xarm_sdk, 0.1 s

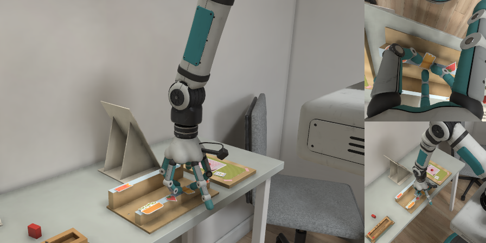R 520 33 34, 0 0 -100, 58 81 0, 26, tips 0 -22 133, 111 -36 131, 12 17 133, -12 16 133, -112 -37 129. Base. Camera -10 630 451, 65 -71 -28, -74 -68 2
arm.set_servo_cartesian([520.3, 33.4, 33.9, 180.0, 0.1, 144.5])
arm.set_gripper_position(141)
arm.move_thumb(0.0, -22.3, 133.1)
arm.move_index(110.8, -35.7, 131.2)
arm.move_middle(12.3, 16.8, 132.6)
arm.move_ring(-11.9, 16.2, 132.8)
arm.move_little(-112.4, -36.7, 129.5)
base.move(0.0, 0.0, 0.0)

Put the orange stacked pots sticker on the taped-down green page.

arm.set_servo_cartesian([520.8, 34.1, 33.4, 179.9, 0.2, 144.5])
arm.set_gripper_position(115)
arm.move_thumb(0.0, -24.3, 132.7)
arm.move_index(112.8, -36.4, 129.1)
arm.move_middle(9.3, 12.8, 132.6)
arm.move_ring(-8.9, 12.2, 132.9)
arm.move_little(-112.0, -36.7, 129.8)
